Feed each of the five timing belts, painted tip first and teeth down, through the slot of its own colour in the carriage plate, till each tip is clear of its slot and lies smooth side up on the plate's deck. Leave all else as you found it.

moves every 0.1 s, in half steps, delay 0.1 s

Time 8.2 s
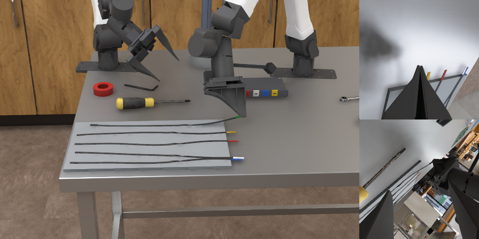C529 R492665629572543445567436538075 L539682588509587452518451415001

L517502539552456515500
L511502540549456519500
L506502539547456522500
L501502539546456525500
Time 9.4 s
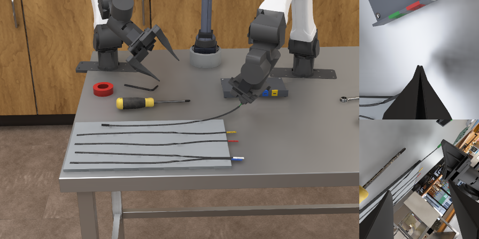C529 R492665629572543445567436538075 L539684609455587521576550458001

L491504541519460545500
L493506545516466540500
L495510541510478527500
L495512529505490516500
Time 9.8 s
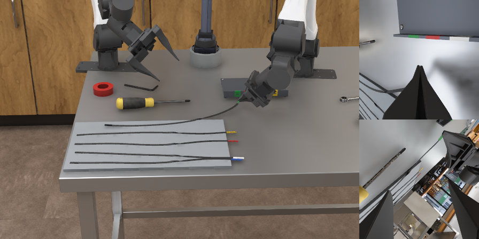C529 R492665629572543445567436538075 L538685616431570516567571479001

L496512517
L501510509503498501512
hold
hold
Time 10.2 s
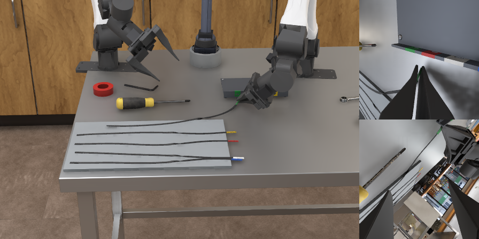C529 R492665629572543445567436538075 L537687618429569516566573481013

hold
L501500502
L505492497500500500500
L507484493497500499500
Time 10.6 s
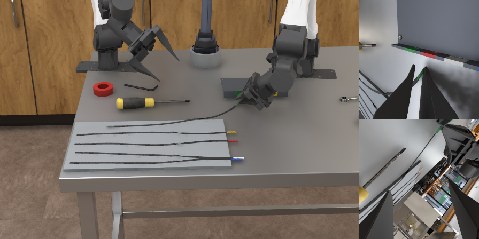C529 R492665629572543445567436538075 L537687618429569516566573481013

L510478489493504493500
L508478490488508481503
L503484489484510463500
L495492492480514449500
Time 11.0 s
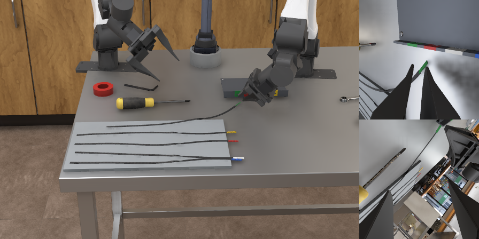C529 R492665629572543445567436538075 L539684617438577515573563475016

L489498493476518439500
L489500493477518437500
L490502492477518437500
L491502494478518438500
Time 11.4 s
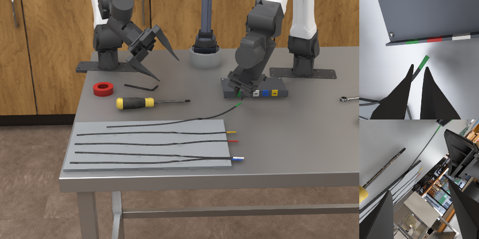C529 R492665629572543445567436538075 L537684616475596507587526459016

L492500495481514451500
L492498495486510466500
hold
hold
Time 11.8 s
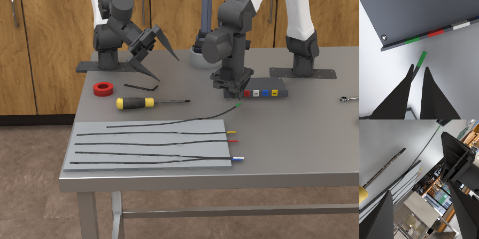C529 R492665629572543445567436538075 L536684615499600499587500451016

L497500499499500498500
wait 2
L494508494500508500500
L490516492500518500500
L491524489500526500500
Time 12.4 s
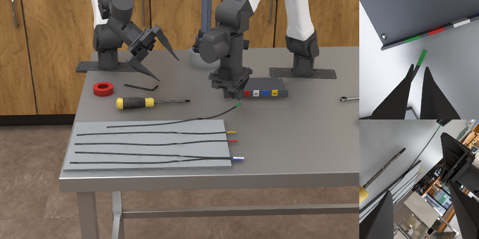C529 R492665629572543445567436538075 L535684614499600498586500448016

L494526490500528500500
L497524492502520499500
L502520499
L502516503
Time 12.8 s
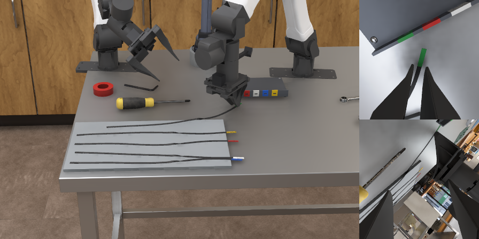C529 R492665629572543445567436538075 L535688613500600499577500437016

L500516504
L502516503503502501491
hold
hold
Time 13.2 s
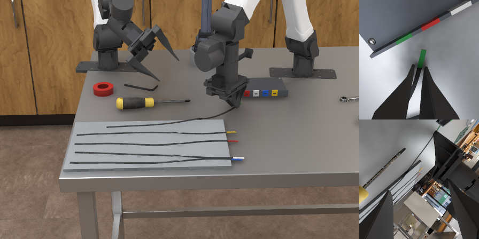C529 R492665629572543445567436538075 L535689613499600499577501436005

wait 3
L502500499500498500500
L501486497498494501500
L503480501499478503500
L503478501499462503500
L503480501498454504500
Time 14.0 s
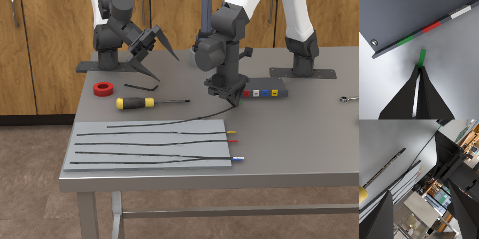C529 R492665629572543445567436538075 L535687614499600500582501443006

L503484505497456502500
L502490511498472501500
L500496512
L502500511
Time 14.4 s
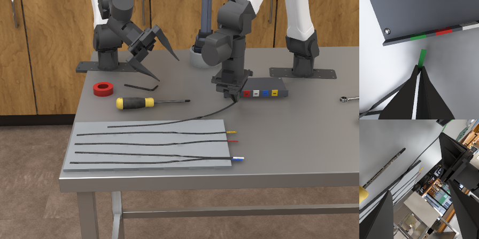C529 R492665629572543445567436538075 L535685615498600498593501463006

L502500511
L500498512
L501498509500500500500
hold
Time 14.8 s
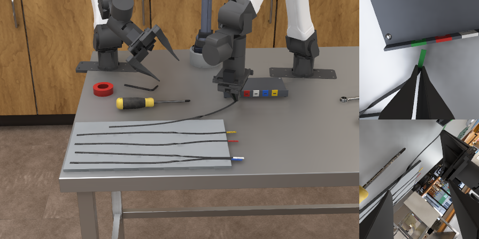C529 R492665629572543445567436538075 L536685616498600499593501463006

L499498503
hold
hold
L498496504
L497496507
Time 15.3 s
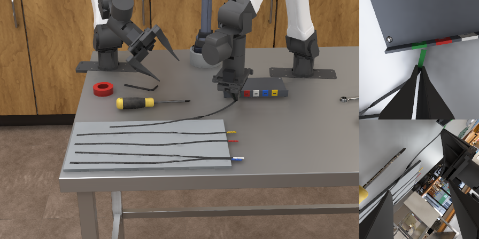C529 R492665629572543445567436538075 L536685617498600499593501463006

L497496507500500500500
L497498507
L499498506
L499498506
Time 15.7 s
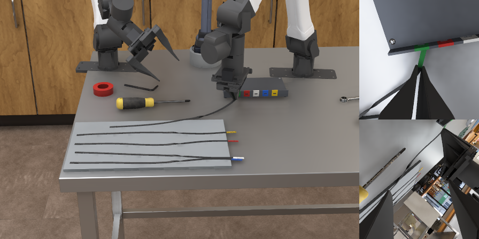C529 R492665629572543445567436538075 L535685618498600499593501463006

L501498506500496500500
L501498506500490500500
L505500504502478499500
L505500504502470499500
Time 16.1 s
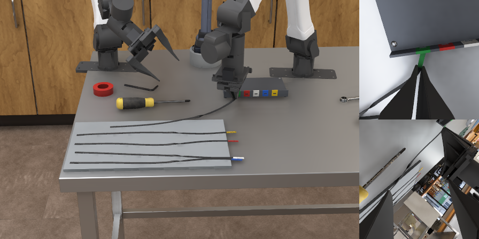C529 R492665629572543445567436538075 L535685618499600500595501469006

L509498504502464499500
L511498507502462499500
L508500505502474499500
hold
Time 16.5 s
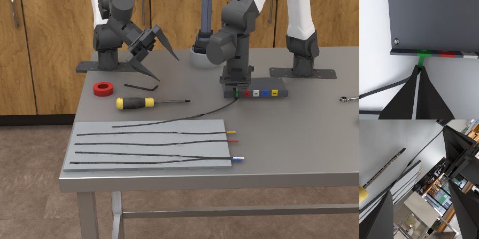C529 R492665629572543445567436538075 L537685619500600501600500490006

L501498502500496500500
hold
hold
L505500511502490499500
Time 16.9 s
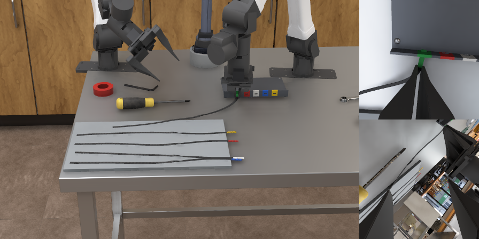C529 R492665629572543445567436538075 L537685619500600501600500491006

L505500523501484497500
L505500527501484497500
L504500528501490497500
L503500519
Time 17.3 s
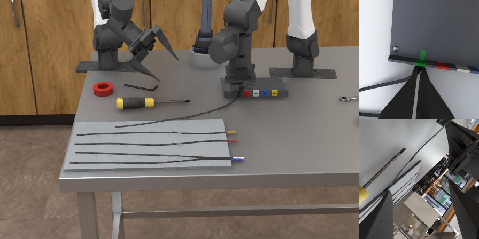C529 R492665629572543445567436538075 L537685623501600501600499500006

L500500512502498499510
L502500511504500500507
hold
hold
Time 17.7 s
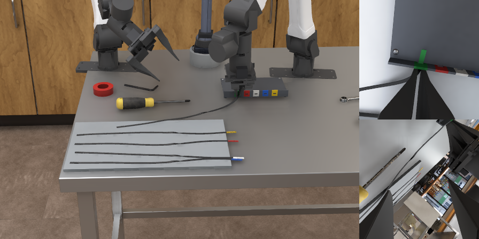C529 R492665629572543445567436538075 L537685623501600501600499501008

hold
hold
hold
L503492505503500501500
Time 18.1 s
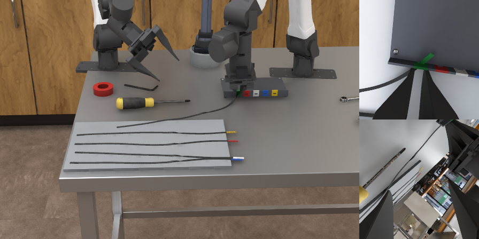C529 R492665629572543445567436538075 L537685623501600501600499501013

L504482502500500500500
L500474507496502500500
L497472514488500503510
L495480527475500506500
L502492541468500506500
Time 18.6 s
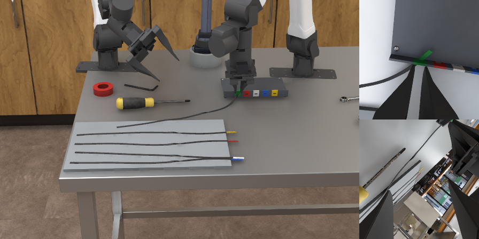C529 R492665629572543445567436538075 L537681624500600494600500501023

L507506533478500502500
L506514517490500499500
hold
L502508503499500498500
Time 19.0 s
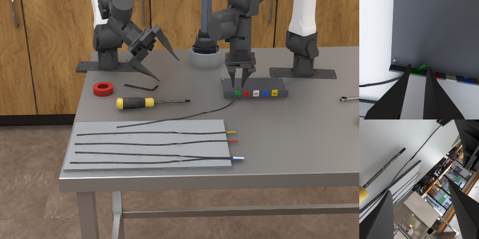C529 R492665629572543445567436538075 L537682629499598481600502501023

hold
hold
L502504499500500500500
L503508498501500502500
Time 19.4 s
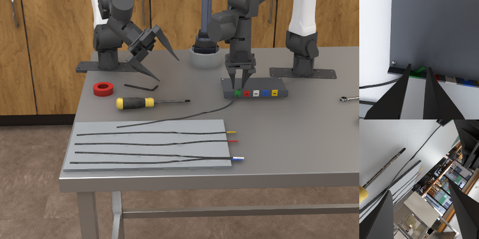C529 R492665628571543445567436537075 L537682629499598481600501501023

L498514501
L497518502
L498516501
L501514502
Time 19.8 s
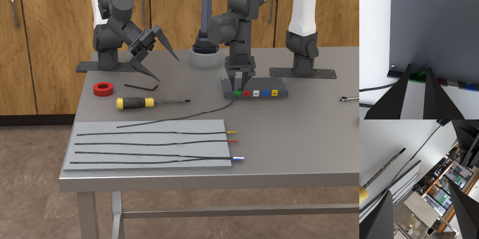C529 R492665629572543445567436538075 L537685629498598481600502500023

hold
L501512502502500499484
hold
hold
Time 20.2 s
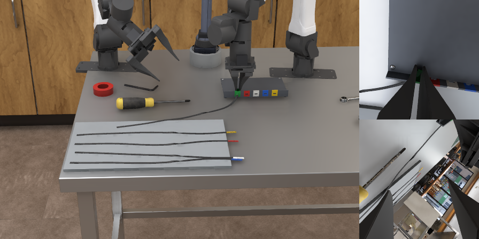C529 R492665629572543445567436538075 L537685629498598482600502500006

hold
hold
hold
hold
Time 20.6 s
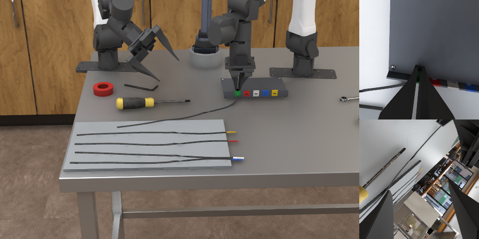C529 R492665629572543445567436538075 L537684629498598482600502500006

L500504504
L503498508500500500500
L501494513
L498492523500496500500
L493494538500486500500
L489496550500472500500
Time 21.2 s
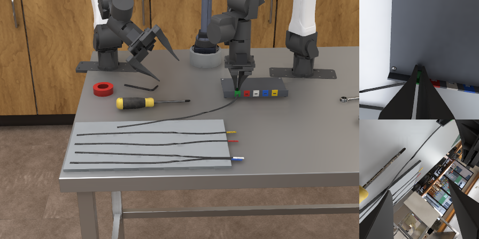C529 R492665629572543445567436538075 L536684632498598481600502502006

L486496561502460499500
L486494568502454499500
L488496564502462499500
L491502553500474500500
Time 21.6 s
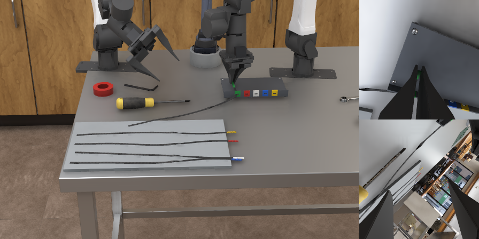C529 R492665629572543445567436538075 L533683643503598482596502526006

L495506536
L498508523501494497500
L500506512501498497500
hold
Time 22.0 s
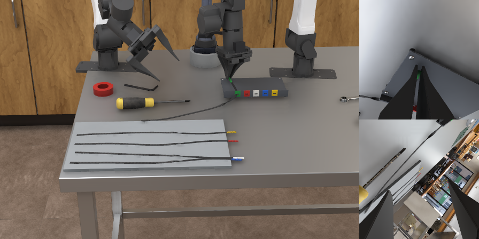C529 R492665629572543445567436538075 L532683649504598483594502535006

hold
hold
hold
hold
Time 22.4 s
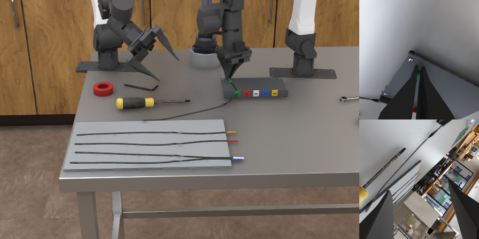C529 R492665629572543445567436538075 L532684650504598483594502535006

hold
hold
hold
hold
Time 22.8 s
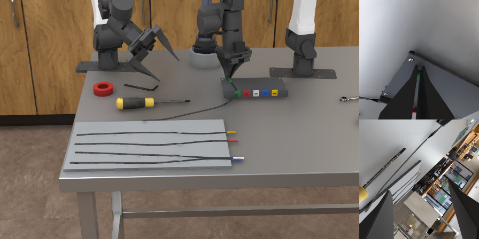C529 R492665629572543445567436538075 L532684650504598483594502535006

L503502501499500498510
L503502501499500498509
hold
hold
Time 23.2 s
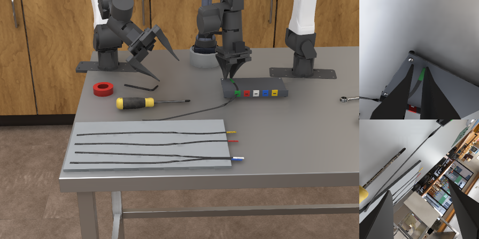C529 R492665629572543445567436538075 L532684650504598483594502534015

hold
L502496499500500500500
L501488494
L501476487499504498500
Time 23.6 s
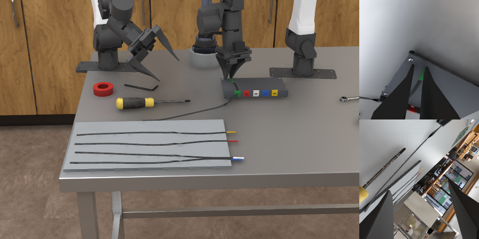C529 R492665629572543445567436538075 L532683649505598483594502535015

L503464475497508495510
L504462457493520488500
L504468443488534481500
L505478436484548475500
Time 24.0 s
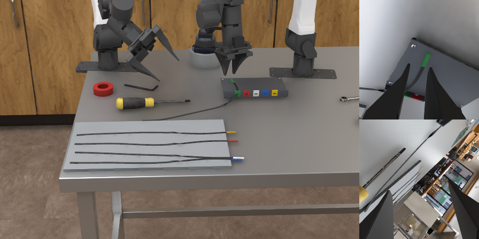C529 R492665629572543445567436538075 L533677644508598480596498526025

L505484433484554470500
L504490431481556470500
L502494428481556470500
L502496428481556470500
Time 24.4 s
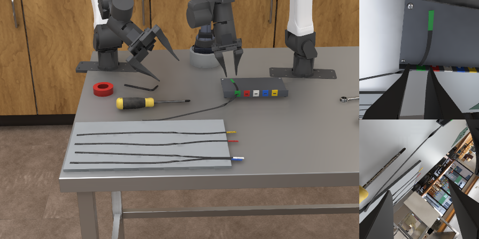C529 R492665629572543445567436538075 L534675632516592464598480493025

L499496427481556470500
L501500431481556470500
L502502432483556468500
L501504431481556470500
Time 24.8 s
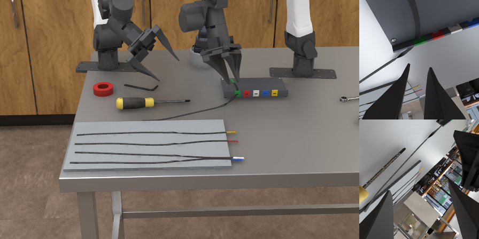C529 R492665629572543445567436538075 L534674619517583448584459463025

L501504431481556470500
L502506435481556470500
L502508435481556470500
L500508436481556470500
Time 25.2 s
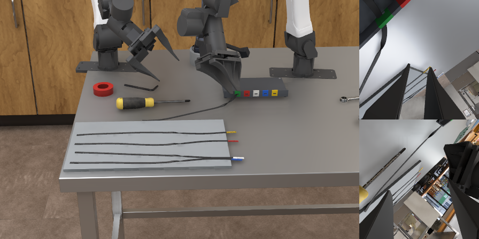C529 R492665629572543445567436538075 L534676606510573433556440443025

L499508434481558470500
L497512436481558470500
L500516436480558468500
L498520437482552471500
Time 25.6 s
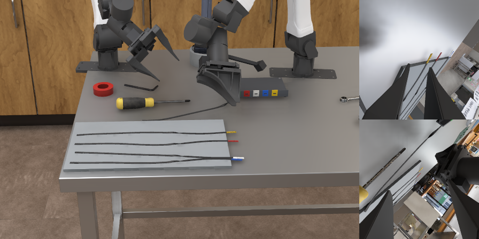C529 R492665629572543445567436538075 L534678594497564423519425437025

L496522437484546475500
L493522443488534481500
L493520455493520488500
L495514470
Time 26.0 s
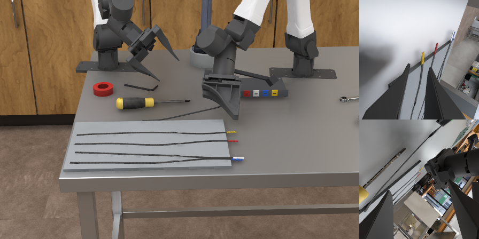C529 R492665629572543445567436538075 L533681583485557419491418444025

L499510484
L499504491
hold
hold
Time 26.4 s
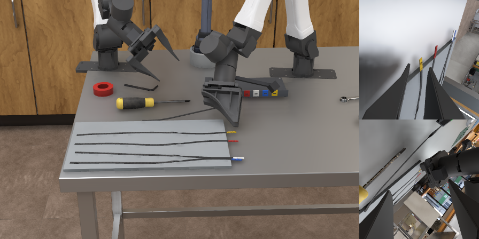C529 R492665629572543445567436538075 L532683580484557419488418444025

L499506494500496500489
L500512488500492500500
L499514484
L497512481
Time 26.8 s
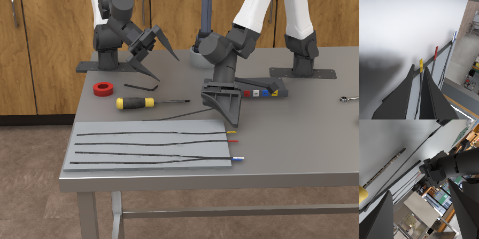C529 R492665629572543445567436538075 L532684580486557419489418444014

L495506477
L496504474
L497502476
L500502481
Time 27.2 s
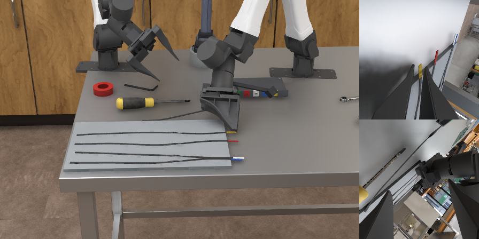C529 R492665629572543445567436538075 L532685575487557419490418444014

L499502487
L501502490
hold
hold
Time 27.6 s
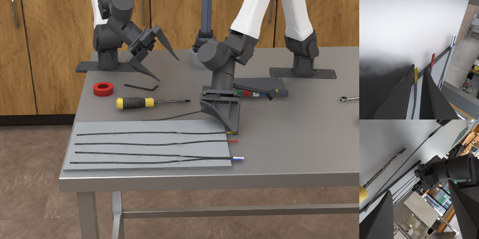C529 R492665629572543445567436538075 L532685574487557419491418444014

L498502497500500500486
hold
hold
hold
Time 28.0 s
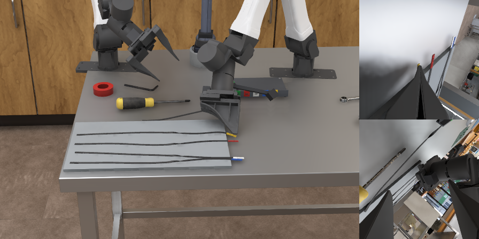C529 R492665629572543445567436538075 L532685573487557419490418444000

hold
hold
hold
L499496506
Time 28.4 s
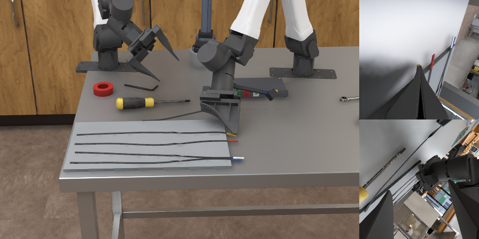C529 R492665629572543445567436538075 L532685573487557419490418444000

L500492514500500500525
L506488525500502500500
L505484535500506500500
L502488534500506500500
